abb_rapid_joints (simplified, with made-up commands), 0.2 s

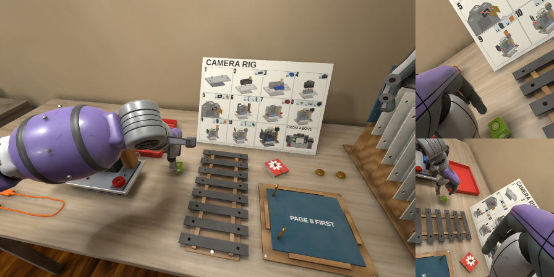R joints 154 83 -83 120 114 -85 4, 388 -272 320, 0 0 -100, 76 64 0, 22, tips 15 21 124, 15 72 125, 6 43 74, -10 40 66. L joints 103 41 -78 116 43 -82 70, 538 91 66, 0 0 -100, -100 6 0, 26, tips 15 -18 124, 15 -75 125, 7 -44 74, -10 -40 66. Torso joints 369. Base. Head 0 40. Camera 189 0 438, 77 0 -64, 0 -100 0
T_ROB_R: MoveAbsJ [154.1,82.9,-82.6,119.7,113.7,-85.3,3.9], v10, fine, tool0;
T_ROB_R: g_MoveTo 21.7;
T_ROB_R: Set_thumb [14.8,21.1,124.0];
T_ROB_R: Set_index [15.5,72.5,125.4];
T_ROB_R: Set_middle [6.0,43.2,73.8];
T_ROB_R: Set_ring [-9.8,40.0,66.0];
T_ROB_L: MoveAbsJ [102.5,41.2,-77.7,115.6,43.0,-82.4,69.6], v10, fine, tool0;
T_ROB_L: g_MoveTo 26.3;
T_ROB_L: Set_thumb [15.0,-18.3,124.0];
T_ROB_L: Set_index [14.9,-75.5,125.0];
T_ROB_L: Set_middle [6.7,-43.8,73.7];
T_ROB_L: Set_ring [-9.9,-40.4,66.0];
Set_torso [369.3];
Set_base [0.0,0.0,0.0];
Set_head [0.0,40.0];

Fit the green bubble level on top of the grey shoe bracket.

T_ROB_R: g_MoveTo 21.9;
T_ROB_R: Set_thumb [14.5,20.8,124.0];
T_ROB_R: Set_index [15.7,72.6,125.4];
T_ROB_R: Set_middle [5.9,43.5,73.8];
T_ROB_R: Set_ring [-9.8,39.8,65.6];
T_ROB_L: MoveAbsJ [101.4,41.3,-78.1,115.5,41.6,-81.6,70.0], v50, fine, tool0;
T_ROB_L: g_MoveTo 26.5;
T_ROB_L: Set_thumb [15.2,-18.1,124.0];
T_ROB_L: Set_middle [6.7,-43.8,73.8];
T_ROB_L: Set_ring [-9.9,-40.4,66.1];
Set_base [0.1,0.0,0.0];
